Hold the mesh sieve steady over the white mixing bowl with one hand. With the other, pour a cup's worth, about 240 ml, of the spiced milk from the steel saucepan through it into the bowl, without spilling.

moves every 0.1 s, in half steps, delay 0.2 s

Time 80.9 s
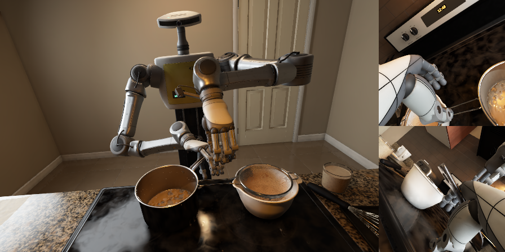C522 R507602385520575437552437442070t512511634i525596635m506596635r489596631e403604457 L509567360497600499476500597050t513482634i525416636m506416635r488415631e588524420

hold
hold
hold
hold
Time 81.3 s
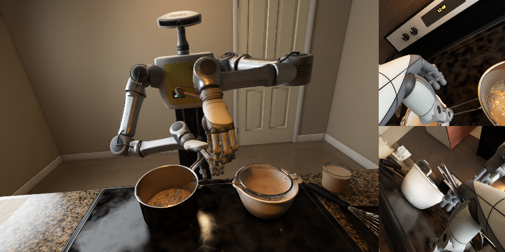C522 R507602385520575437552437442070t512511634i525596635m506596635r489596631e403604457 L509567360497600499476500597050t513482634i525416636m506416635r488415631e588524420

hold
hold
hold
hold
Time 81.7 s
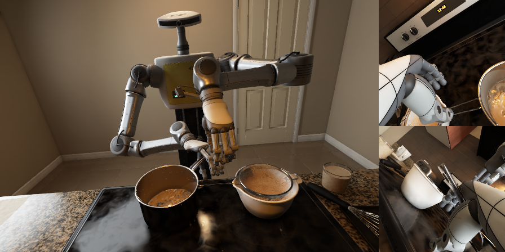C522 R507602385520575437552437442070t512511634i525596635m506596635r489596631e403604457 L509567360497600499476500597050t513482634i525416636m506416635r488415631e588524420

hold
hold
hold
hold
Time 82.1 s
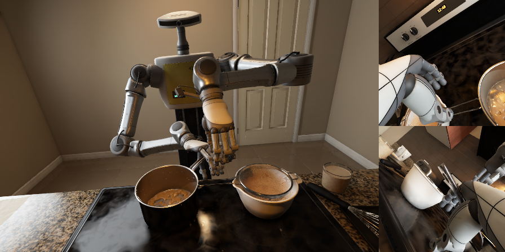C522 R507602385520575437552437442070t512511634i525596635m506596635r489596631e403604457 L509567360497600499476500597050t513482634i525416636m506416635r488415631e588524420

hold
hold
hold
hold
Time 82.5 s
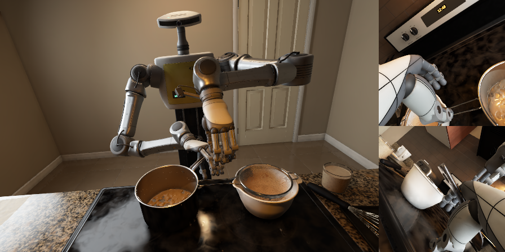C522 R507602385520575437552437442070t512511634i525596635m506596635r489596631e403604457 L509567360497600499476500597050t513482634i525416636m506416635r488415631e588524420

hold
hold
hold
hold
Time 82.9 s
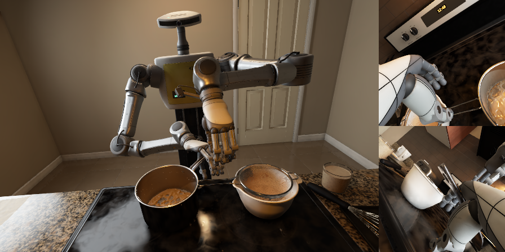C522 R507602385520575437552437442070t512511634i525596635m506596635r489596631e403604457 L509567360497600499476500597050t513482634i525416636m506416635r488415631e588524420

hold
hold
hold
hold
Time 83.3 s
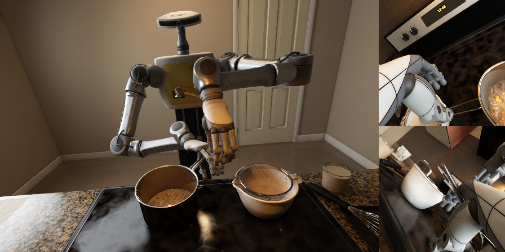C522 R507602385520575437552437442070t512511634i525596635m506596635r489596631e403604457 L509567360497600499476500597050t513482634i525416636m506416635r488415631e588524420

hold
hold
hold
hold
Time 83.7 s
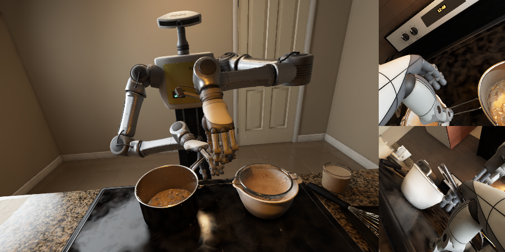C522 R507602385520575437552437442070t512511634i525596635m506596635r489596631e403604457 L509567360497600499476500597050t513482634i525416636m506416635r488415631e588524420

hold
hold
hold
hold
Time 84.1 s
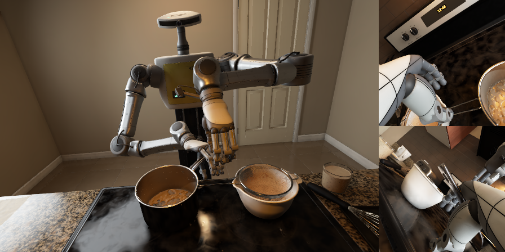C522 R507602385520575437552437442070t512511634i525596635m506596635r489596631e403604457 L509567360497600499476500597050t513482634i525416636m506416635r488415631e588524420

hold
hold
hold
hold
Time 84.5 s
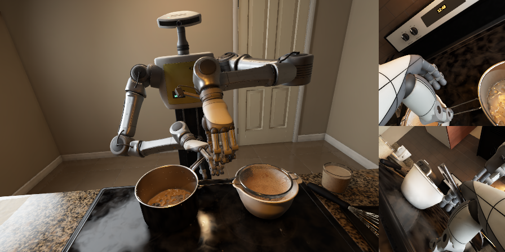C522 R507602385520575437552437442070t512511634i525596635m506596635r489596631e403604457 L509567360497600499476500597050t513482634i525416636m506416635r488415631e588524420

hold
hold
hold
hold
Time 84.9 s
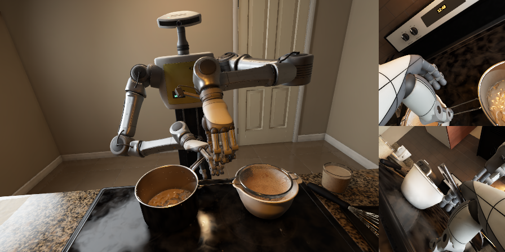C522 R507602385520575437552437442070t512511634i525596635m506596635r489596631e403604457 L509567360497600499476500597050t513482634i525416636m506416635r488415631e588524420

R497492507
R495482513
R493470525
R490458531
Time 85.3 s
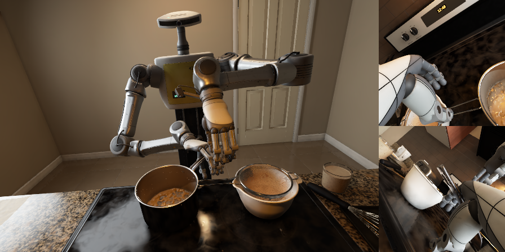C522 R507601386521575437552437442070t512511634i525596635m506596635r489596631e403604457 L509567360497600499476500597050t513482634i525416636m506416635r488415631e588524420

R485444540
R478432545e488484484
R463428541e476478480
R449430532e466474483
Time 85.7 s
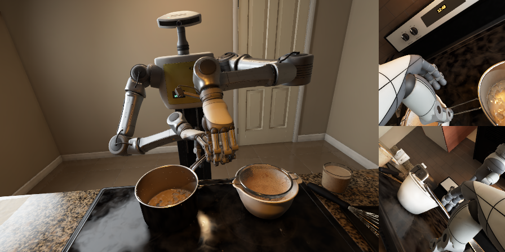C522 R504592393521575437552437442070t512511634i525597635m506596635r489596631e402603457 L509567360497600499476500597050t513482634i525416636m506416635r488415631e588524420

R445442519e460474489
R454460511
R475480506
R492492503
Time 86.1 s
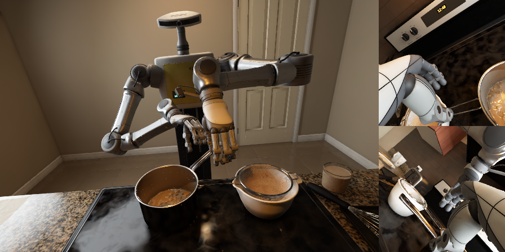C522 R494578398521575437552437442070t512511634i525597635m506596635r489597631e395599454 L509567360497600499476500597050t513482634i525416636m506416635r488415631e588524420

hold
hold
hold
hold
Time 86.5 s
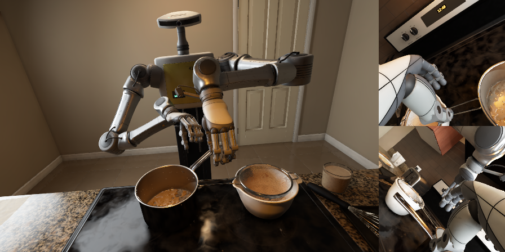C522 R492577398521575437552437442070t512511634i525597635m506596635r489597631e393597454 L509567360497600499476500597050t513482634i525416636m506416635r488415631e588524420

hold
hold
hold
hold
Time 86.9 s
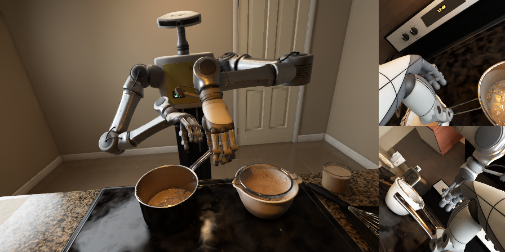C522 R492577398520575437552437442070t512511634i525597635m506596635r489597631e393597454 L509567360497600499476501597050t513482634i525416636m506416635r488415631e588524420

hold
hold
hold
hold
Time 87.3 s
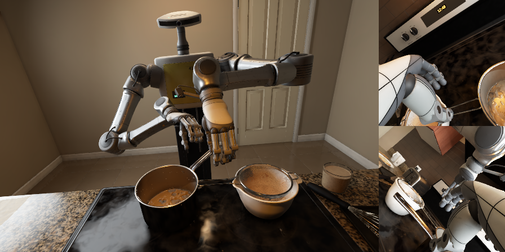C522 R492577398520575437552437442070t512511634i525597635m506596635r489597631e393597454 L509567360497600499476500597050t513482634i525416636m506416635r488415631e588524420

hold
hold
hold
hold
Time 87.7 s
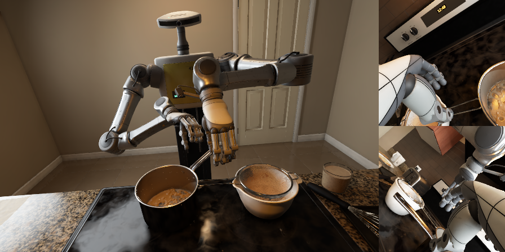C522 R492577398520575437552437442070t512511634i525597635m506596635r489597631e393597454 L509567360497600499476500597050t513482634i525416636m506416635r488415631e588524420

hold
hold
hold
hold
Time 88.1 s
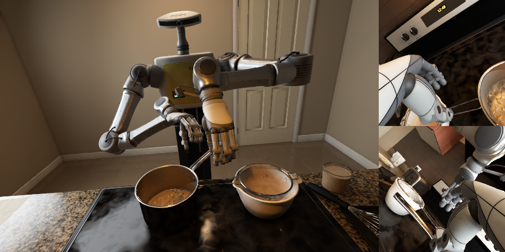C522 R492577398520575437552437442070t512511634i525597635m506596635r489597631e393597454 L509567360497600499476500597050t513482634i525416636m506416635r488415631e588524420

hold
hold
hold
hold
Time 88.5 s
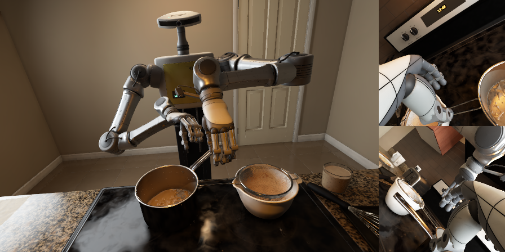C522 R492577398520575437552437442070t512511634i525597635m506596635r489597631e393597454 L509567360497600499476500597050t513482634i525416636m506416635r488415631e588524420

hold
hold
hold
hold
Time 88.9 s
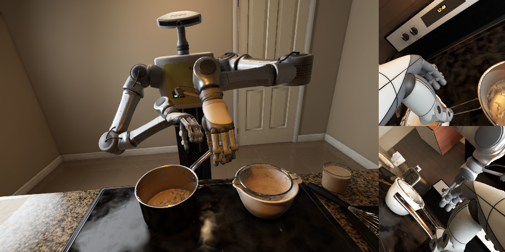C522 R492577398520575437552437442070t512511634i525597635m506596635r489597631e393597454 L509567360497600499476500597050t513482634i525416636m506416635r488415631e588524420

hold
hold
hold
hold
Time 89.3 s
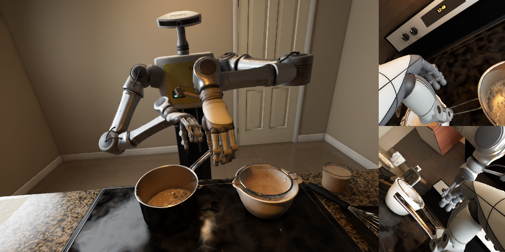C522 R492577398520575437552437442070t512511634i525597635m506596635r489597631e393597454 L509567360497600499476500597050t513482634i525416636m506416635r488415631e588524420

done
